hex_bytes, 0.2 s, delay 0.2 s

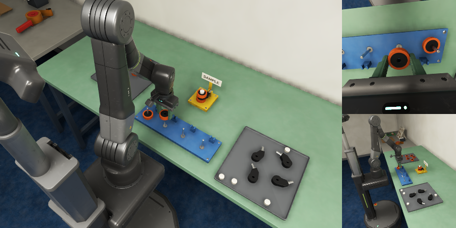R -19 878 714, 0 100 0, -82 0 58, 47. Base. Camera 982, 1 78 63, 100 -1 0

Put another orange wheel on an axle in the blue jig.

7F780486B800800800ABF800800800
